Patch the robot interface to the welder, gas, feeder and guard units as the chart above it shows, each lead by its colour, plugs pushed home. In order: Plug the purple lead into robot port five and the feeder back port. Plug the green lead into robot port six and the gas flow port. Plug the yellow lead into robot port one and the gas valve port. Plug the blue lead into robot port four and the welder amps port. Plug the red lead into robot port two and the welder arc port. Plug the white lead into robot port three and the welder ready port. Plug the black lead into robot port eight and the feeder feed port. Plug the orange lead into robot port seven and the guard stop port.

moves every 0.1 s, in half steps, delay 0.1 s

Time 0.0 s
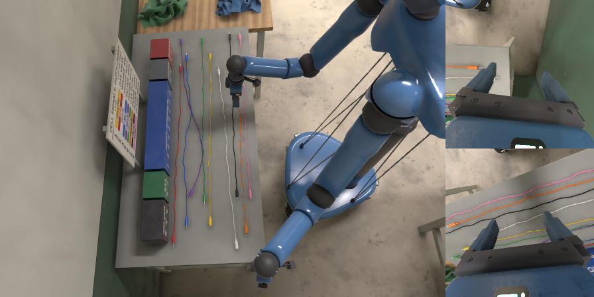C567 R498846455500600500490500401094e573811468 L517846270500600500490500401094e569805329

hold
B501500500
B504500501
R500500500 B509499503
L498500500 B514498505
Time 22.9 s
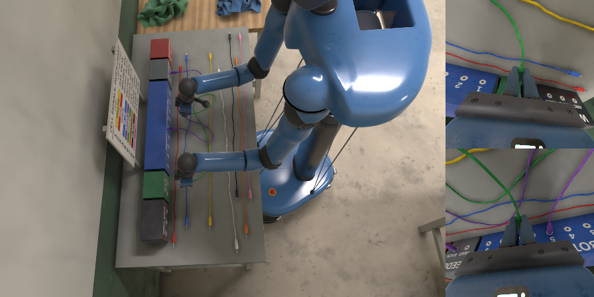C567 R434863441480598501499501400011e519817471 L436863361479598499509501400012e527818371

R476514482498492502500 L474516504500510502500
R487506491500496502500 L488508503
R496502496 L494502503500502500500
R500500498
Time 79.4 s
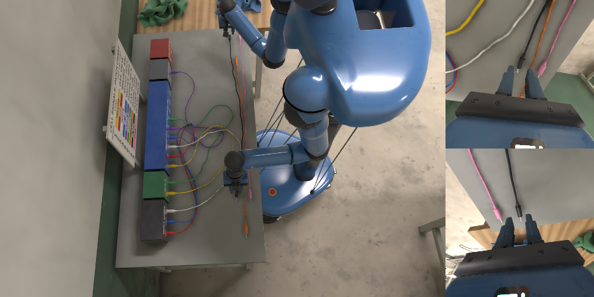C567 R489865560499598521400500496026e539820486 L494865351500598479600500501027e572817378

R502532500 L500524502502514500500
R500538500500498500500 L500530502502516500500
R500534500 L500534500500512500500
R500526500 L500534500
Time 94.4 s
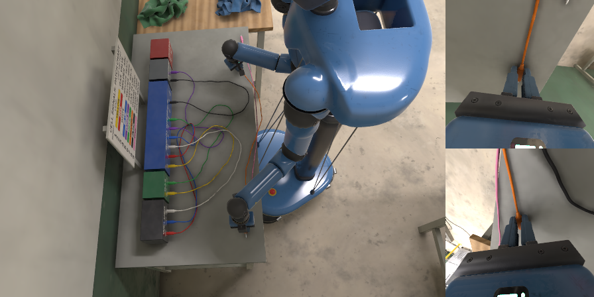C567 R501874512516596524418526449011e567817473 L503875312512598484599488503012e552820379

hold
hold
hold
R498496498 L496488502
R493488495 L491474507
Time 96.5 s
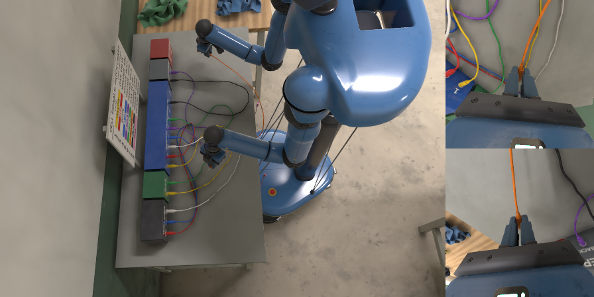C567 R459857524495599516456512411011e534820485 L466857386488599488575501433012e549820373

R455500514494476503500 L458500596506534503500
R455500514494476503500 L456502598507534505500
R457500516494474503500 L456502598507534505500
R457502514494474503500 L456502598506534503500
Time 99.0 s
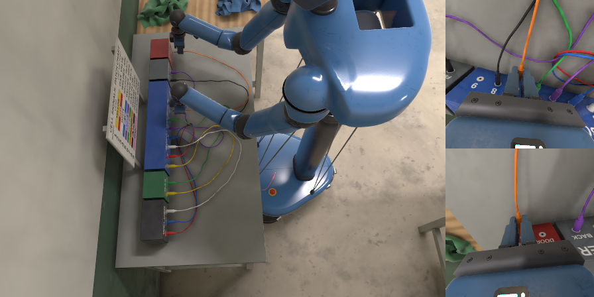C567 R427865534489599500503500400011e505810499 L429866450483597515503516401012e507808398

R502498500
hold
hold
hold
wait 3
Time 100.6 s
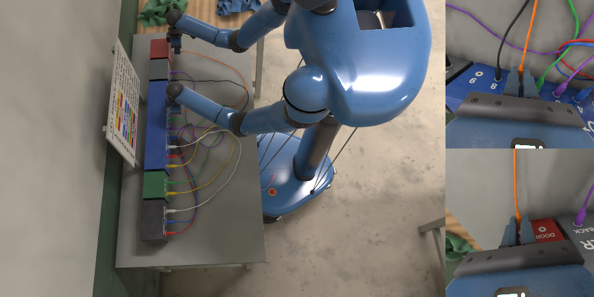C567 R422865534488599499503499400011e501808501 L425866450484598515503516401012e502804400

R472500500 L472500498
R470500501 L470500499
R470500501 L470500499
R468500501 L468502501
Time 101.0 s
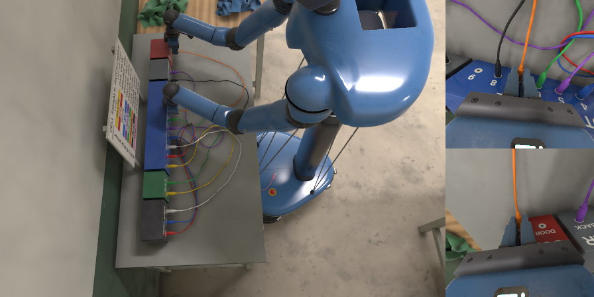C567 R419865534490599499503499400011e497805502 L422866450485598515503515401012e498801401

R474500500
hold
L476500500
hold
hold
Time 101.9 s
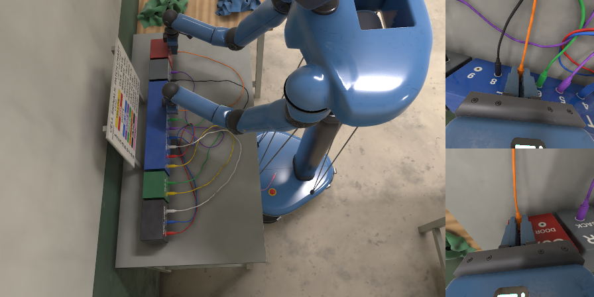C567 R419865534489599499503499400011e498807501 L422866450484598515503516401012e500803401

R504498500
hold
hold
hold
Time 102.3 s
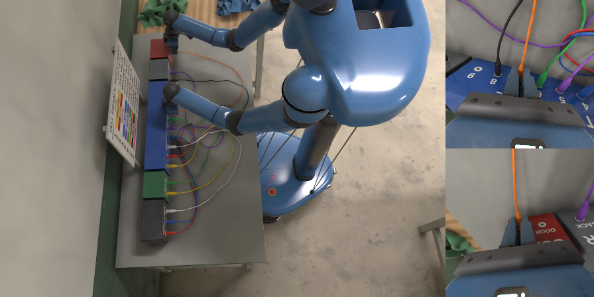C567 R419865534488599499503500400011e499807501 L422866450483597515503516401012e501803400

R504498500 L506500497
hold
hold
hold
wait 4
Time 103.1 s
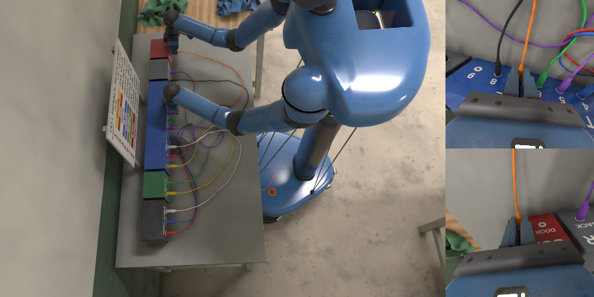C567 R419865534488599499503499400011e500807501 L422866450483597515503516401012e501803400

hold
hold
hold
hold
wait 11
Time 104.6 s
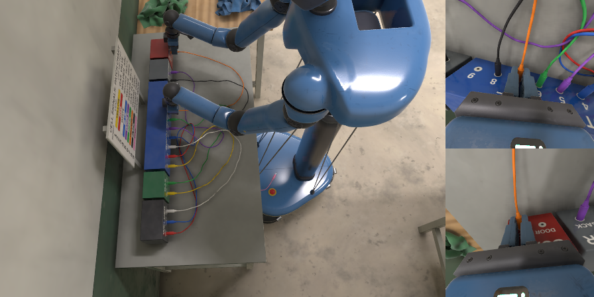C567 R419865534488599499503499400011e500807501 L422866450483597515503516401012e501804400

hold
hold
hold
hold
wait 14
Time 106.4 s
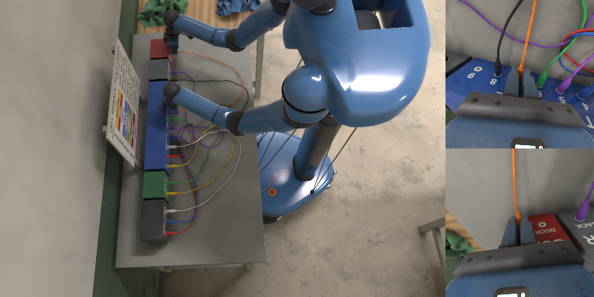C567 R419865534487599499503499400011e500807501 L422866450483597515503516401012e501804400

hold
hold
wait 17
E501502
E506518
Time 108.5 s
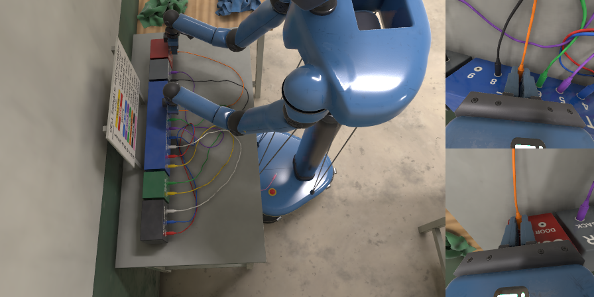C567 R419865534487599499503499400011e500807501 L422866450483597515503516401012e501804400

E514546
E522571
E525580
E521566
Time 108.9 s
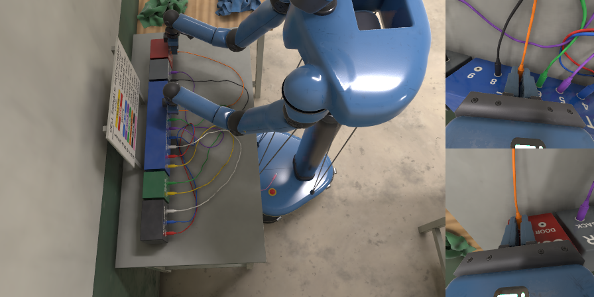C567 R419865534487599499503499400011e500807501 L422866450483597515503516401012e501804400

hold
hold
hold
hold
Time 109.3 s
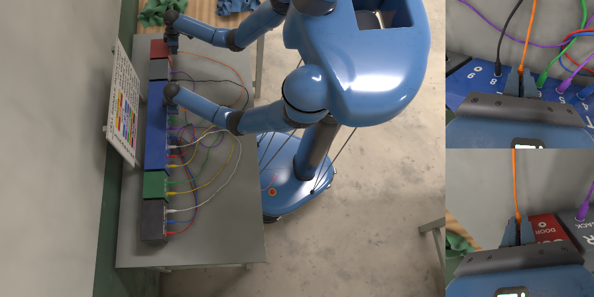C567 R419865534487599499503499400011e500807501 L422866450483597515503516401012e501804400

hold
hold
hold
hold
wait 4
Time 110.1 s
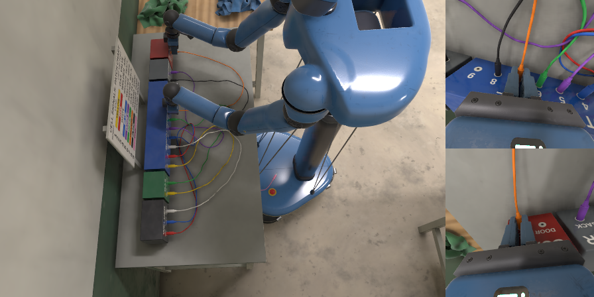C567 R419865534487599499503499400011e500807501 L422866450483597515503516401012e501804400

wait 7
R506498500500500498516 L508500500500500498515
hold
hold
hold
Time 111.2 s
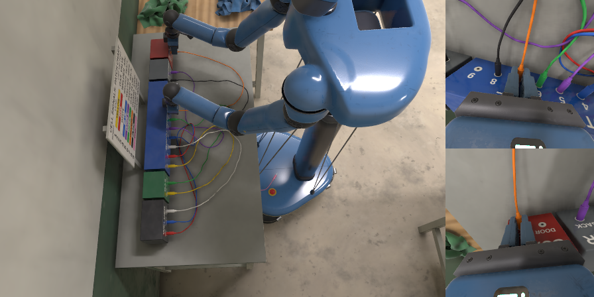C567 R420865534488599499503499400024e499807501 L422866450483597515503516401014e501803400

hold
hold
R500500500500500500533 L500498500500500500533
R502496500 L502488498
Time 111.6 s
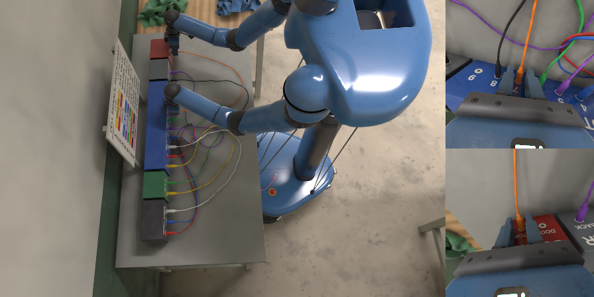C567 R420865534488599499503499400034e500807501 L423866450484598515503516401034e501804400

R504492500 L508476496
R508482500 L519464485498500500500
R514472500 L527458467
R522468503502500500500 L532470439496500500500
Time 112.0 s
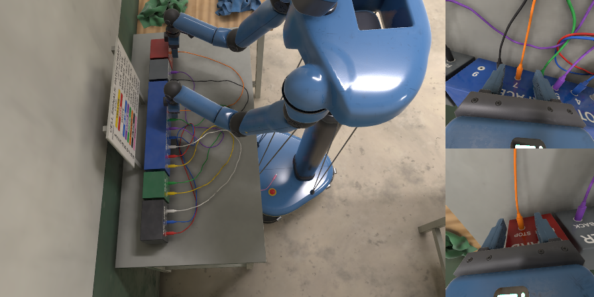C567 R422861534488599499503499400060e501808501 L426858446483598514503515401060e505807398

R530470505 L535486415
R542476509502500502500 L535496401496500500500
R552484514502500502500 L536498397494500500500
R555490518502500502500 L538498397492500500500
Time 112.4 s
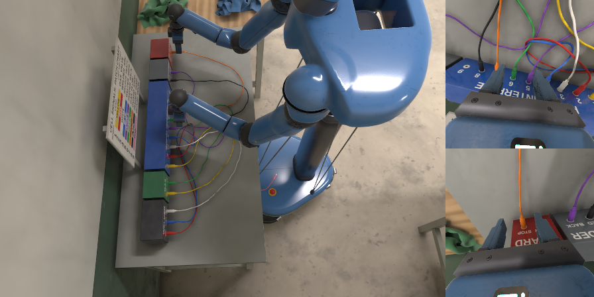C567 R429856536487599501503501400060e508812499 L433856429483598512503512401060e515814387

R557494520504500502500 L538498397
R559496518 L536498397494500498500
R561494518504500500500 L536498397494500498500
R559496518 L536498397494500500500
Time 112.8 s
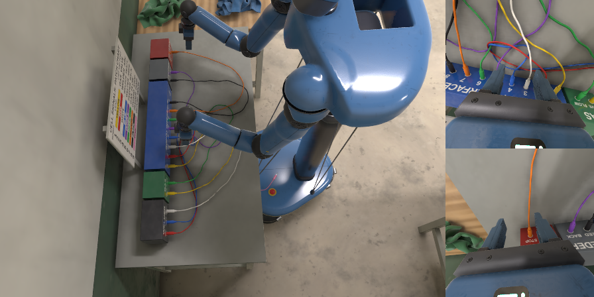C567 R442855540485599503503503400060e518816497 L441856406484598508503508400060e526818379

R559498518504502498500 L536498397492500500500
R559496518 L536498397492500500500
R561496518504500500500 L534498397494500500500
R561498518 L536498397494500500500
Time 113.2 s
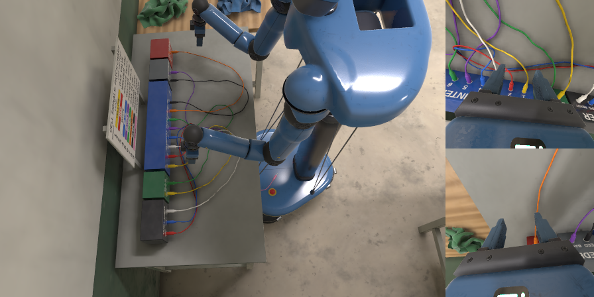C567 R457854545486599506503506400060e526818494 L449855381483599503503504400060e536820374

R559500516504500498500 L536498397494500500500
R559498516504500496500 L536498395494500500500
R559498518504500496500 L536498395492500500500
R559500518504500498500 L536498397492498498500
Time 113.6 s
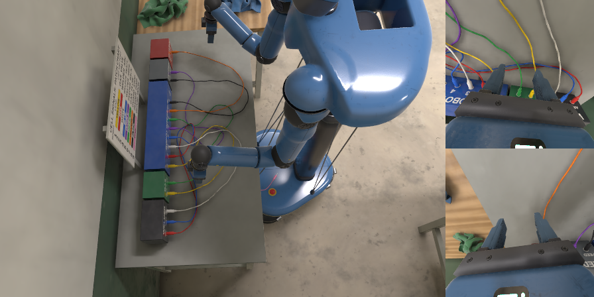C567 R469854548487599508503509400060e533819490 L456854361483599500503501400060e542820373

R561500516504500498500 L538496397492498498500
R559500516504500496500 L541498399
R559500516504502496500 L547500402494500498500
R561502516504502496500 L555500406492500498500
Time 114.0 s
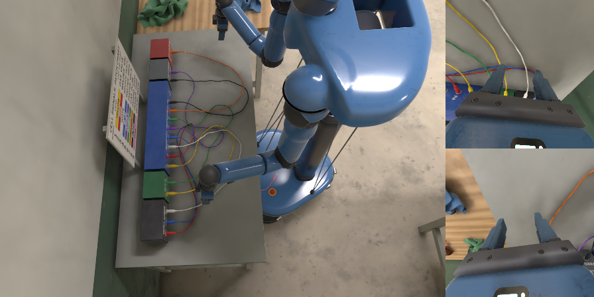C567 R482854552488599511503511401060e539820486 L465854339484599496503497400060e544820372

R561502516504500494500 L561498410492500498500
R559502516504500494500 L569500416492500496500
R559502516504502494500 L575502421492500494500
R561502516504502494500 L581502427492498492500
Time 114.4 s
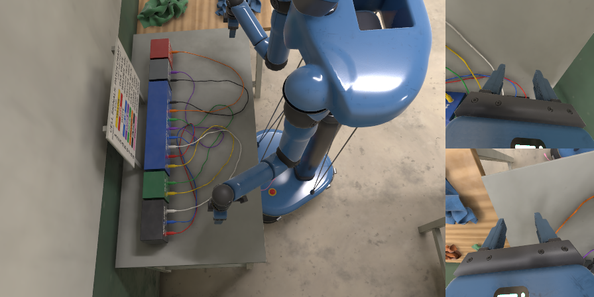C567 R496854555492599514503514401060e542820482 L479854320486599491503492400060e546820373

R559502516504500494500 L586502433492498492500
R560502514504500494500 L590504441492500492500
R560502514504502494500 L594504447492500492500
R554502514504502494500 L598504451494498492500
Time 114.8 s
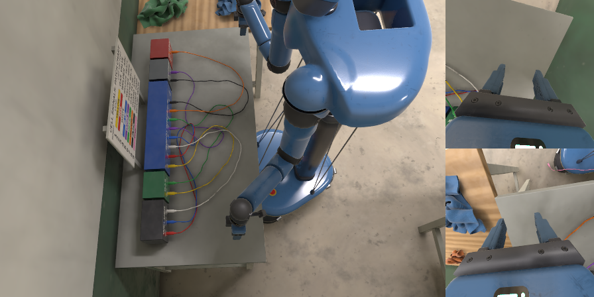C567 R511855559496598517503518402060e544820479 L501854304492599486503486401060e548820376

R546502512 L600504453494498490500
R536500509502500496500 L596506455492498490500
R526500507 L589506459492498492500
R516500505502500498500 L573504468494498492500
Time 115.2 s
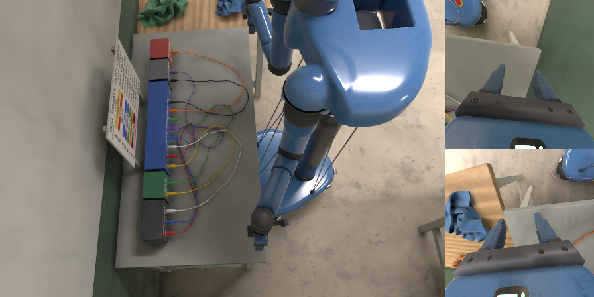C567 R519855561498598519503519402060e544820477 L522855295498598482503482402060e548820378

R510500502 L551502478
R504500502 L529502485498500496500
R502500502 L512502492
L504500498
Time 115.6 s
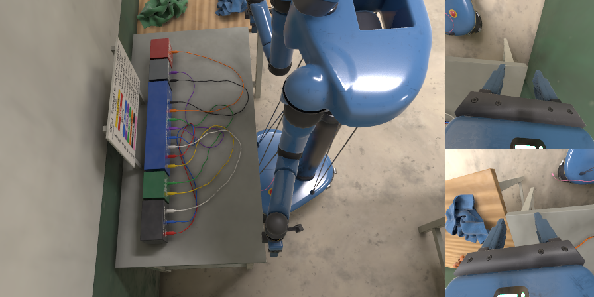C567 R520855561499598520503520402060e544820477 L529856292500598480503480402060e548820378

hold
hold
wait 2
E500490
E500466
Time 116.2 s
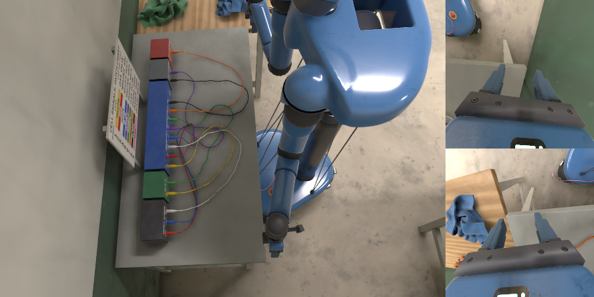C567 R520855562499598520503520402060e544820477 L529856291501598480503480402060e548820378

E500439
E500425
E500434
hold
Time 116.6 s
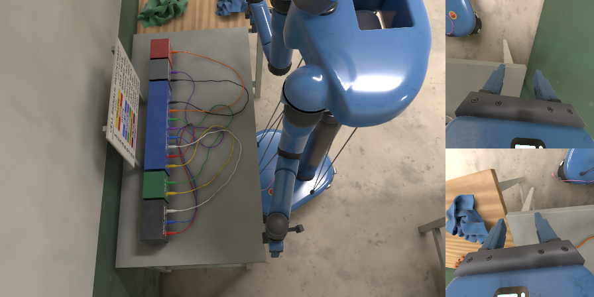C567 R520855562499598520503520402060e544820477 L529856292501598480503480402060e548820378

hold
hold
hold
hold
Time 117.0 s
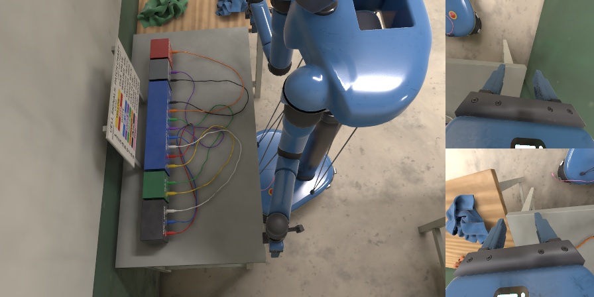C567 R520855562499598520503520402060e544820477 L529856291501598480503480402060e548820378

hold
hold
hold
hold
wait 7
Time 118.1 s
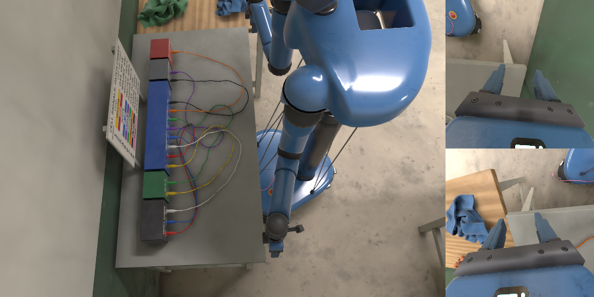C567 R520855562499598520503520402060e544820477 L529856291501598480503480402060e548820378

hold
hold
hold
hold
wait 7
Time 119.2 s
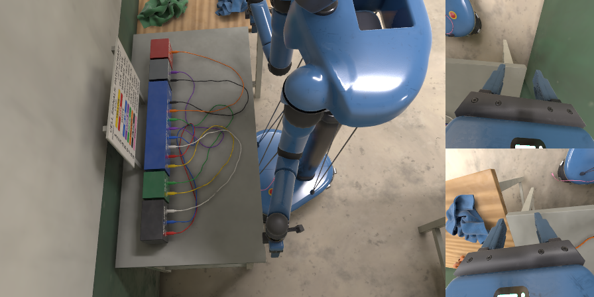C567 R520855562499598520503520402060e544820477 L529856291501598480503480402060e548820378

hold
hold
hold
hold
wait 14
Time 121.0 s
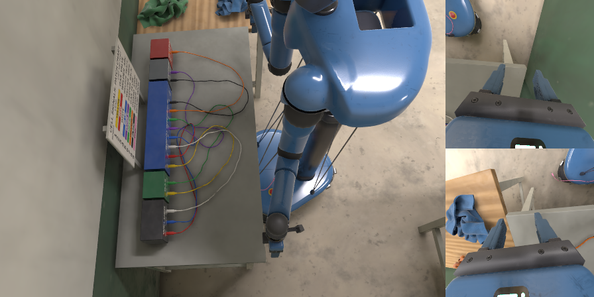C567 R520855562499598520503520402060e544820477 L529856291501598480503480402060e548820378

hold
hold
hold
hold
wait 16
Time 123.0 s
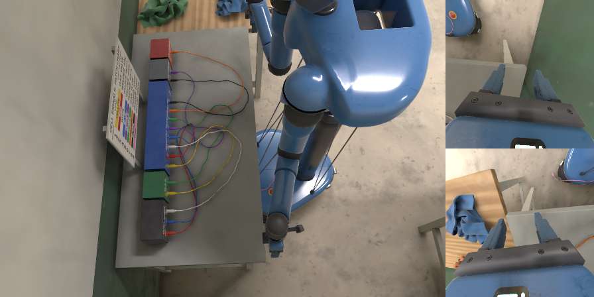C567 R520855562499598520503520402060e544820477 L529856291501598480503480402060e548820378

hold
hold
hold
hold
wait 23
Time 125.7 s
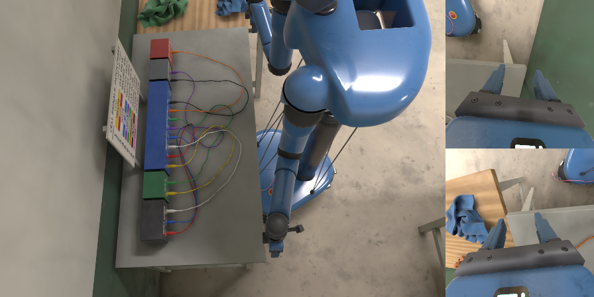C567 R520855562499598520503520402060e544820477 L529856291501598480503480402060e548820378

hold
hold
hold
hold
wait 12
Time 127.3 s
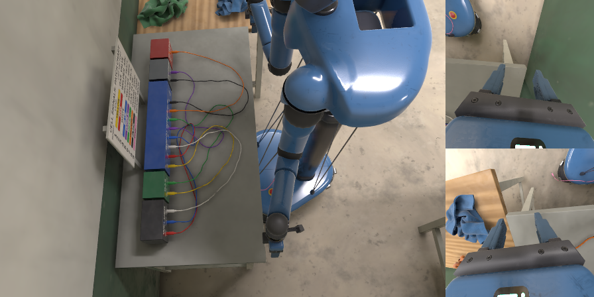C567 R520855562499598520503520402060e544820477 L529856291501598480503480402060e548820378

hold
hold
hold
hold
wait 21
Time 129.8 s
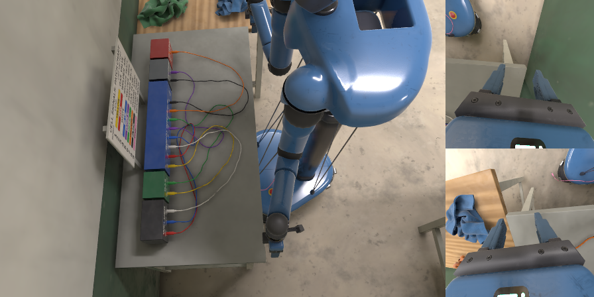C567 R520855562499598520503520402060e544820477 L529856291501598480503480402060e548820378

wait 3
B496501500
B486502500
B473504500
B461506500
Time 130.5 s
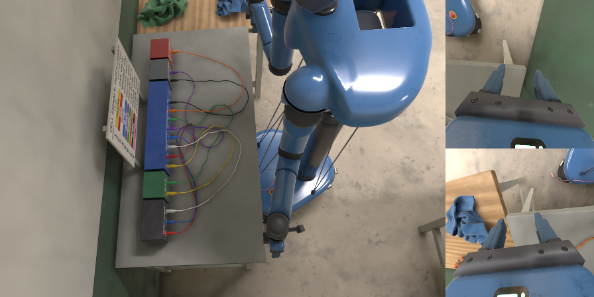C567 R525856561500598520503520402060e550820476 L534856291502598480503480402060e554820377

B452507500
B444508500
B440509500
B439510500
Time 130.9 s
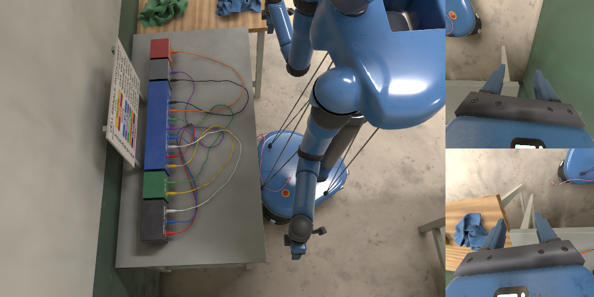C567 R551855558499598520503520402060e574820474 L560856288501598480503480402060e578820374

B440509500
B443508500
B449507500
B458507500
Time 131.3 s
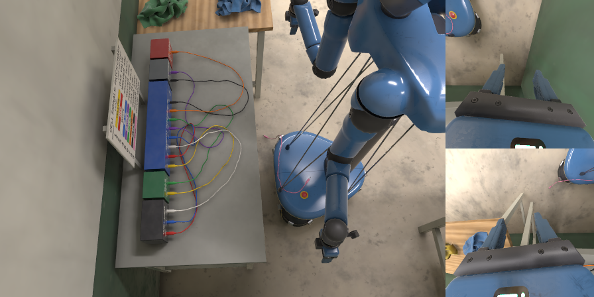C567 R576855555499598520503520402060e599820471 L585856285501598480503480402060e603820371

B469505500
B481503500
hold
hold
